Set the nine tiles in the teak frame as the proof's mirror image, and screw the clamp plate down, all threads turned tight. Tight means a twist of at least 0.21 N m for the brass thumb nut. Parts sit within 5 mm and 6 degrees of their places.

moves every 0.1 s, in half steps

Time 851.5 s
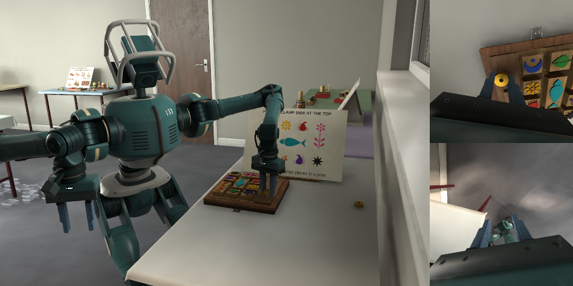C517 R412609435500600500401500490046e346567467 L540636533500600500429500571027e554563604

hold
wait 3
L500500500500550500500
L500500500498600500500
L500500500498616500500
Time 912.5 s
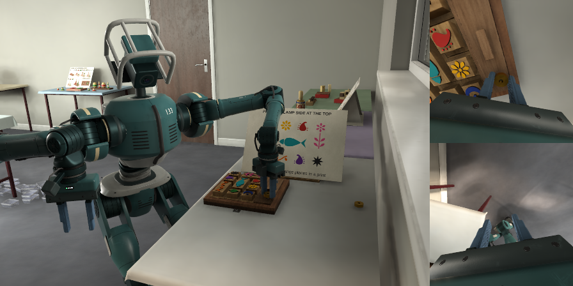C517 R412609435500600500401500490046e346567467 L540639532501600501552500415029e555564602

L494502494498620504500
L494502494498620504500
L494502496498618502500e500502498
L494502496498618502500
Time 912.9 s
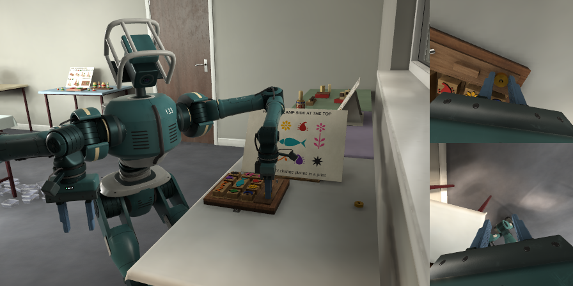C517 R412609435500600500401500490046e346567467 L540639532501600500467501406029e555565602

L494502498500620502500
L494502498500620502500e500502498
L494502498500620502500
L494502500500610502510
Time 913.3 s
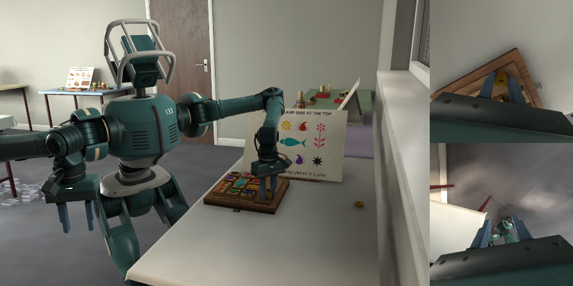C517 R412609435500600500401500490046e346567467 L540639531501600500406501467029e555566602

L496502500500570502507
hold
hold
L500500500500492500500
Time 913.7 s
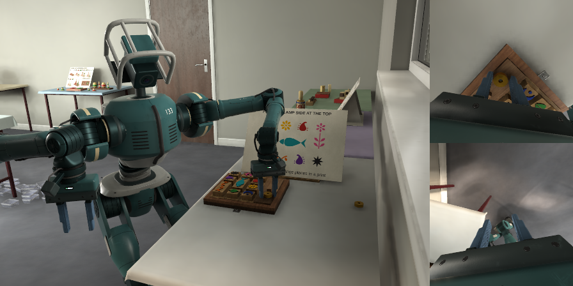C517 R412609435500600500401500490046e346567467 L540639531500600500401500486036e555567602

L500500500500452500500e500496500
L500500500500410500500
L500500500500392500500e498492496
L500500500502388502500
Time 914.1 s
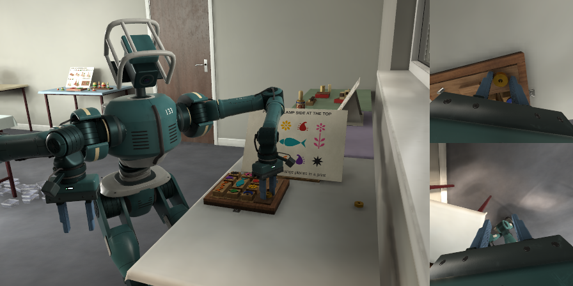C517 R412609435500600500401500490046e346567467 L540639531500600500430500428036e555566602

L498498500500386500500
L500500500500386500500
L500502500500388500500e500496500
L500500500502388500500
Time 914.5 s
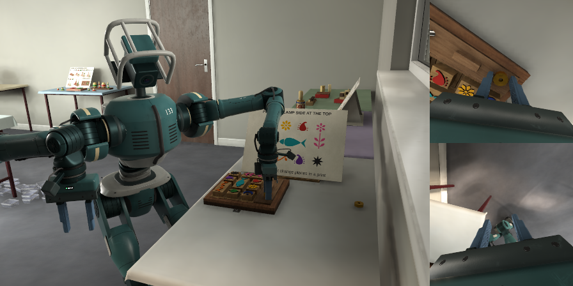C517 R412609435500600500401500490046e346567467 L540639531500600500509500400036e555566602

L500500500502386500500
L500500500500386500500e500498502
L500500500500388500500
L500500500500388500500e498492498
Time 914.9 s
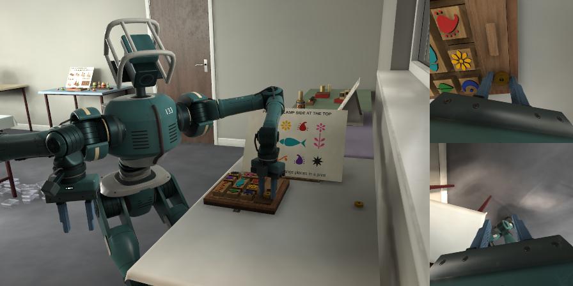C517 R412609435500600500401500490046e346566467 L539639531500600500581501442036e555565602

L500500500500388500500
L500498500500388498500
L500500500502386500500
L500502500502386500500e500496498
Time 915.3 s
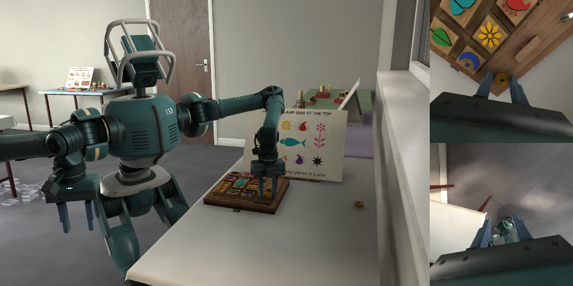C517 R412609435500600500401500490046e346567467 L540639531500600501597500523036e555565602

L500500500500388500500
L500498500500388500500
L500500500500386500500e498492496
L500502500502386500500
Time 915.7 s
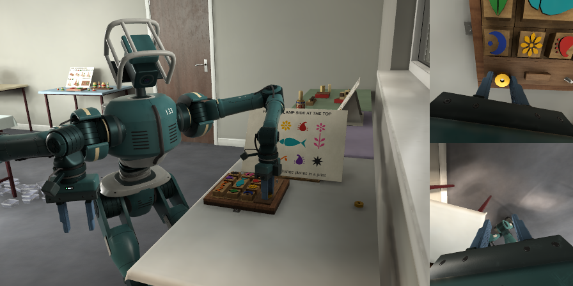C517 R412609435500600500401500490046e346567467 L540639531500600500546500589036e555563602

L500500500502388500500
L500500500500396500482
L500500500500434500500
hold
